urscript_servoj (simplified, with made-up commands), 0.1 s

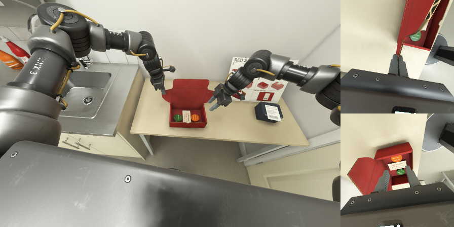R joints 88 30 -98 91 -65 10 53, 549 -150 173, -4 33 -94, -99 -15 -1, 45. L joints 100 20 -119 86 -53 15 -102, 592 136 184, 3 -22 -97, -99 -16 0, 2. Torso joints 794. Base. Camera 119 12 696, 53 10 -84, 18 -98 0
right: servoj([1.5302, 0.5267, -1.7078, 1.5874, -1.1386, 0.1659, 0.9255])
right: rq_move(151)
left: servoj([1.7477, 0.3509, -2.0713, 1.4942, -0.9169, 0.2549, -1.7880])
left: rq_move(251)
set_torso([0.794])
set_base([0.000, 0.000, 0.0000])

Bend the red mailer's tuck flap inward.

right: servoj([1.5461, 0.6440, -1.6328, 1.4922, -1.1070, 0.4117, 0.7770])
right: rq_move(168)
left: servoj([1.7445, 0.3524, -2.0740, 1.4886, -0.9142, 0.2566, -1.7939])
left: rq_move(255)
set_base([0.000, 0.000, 0.0001])
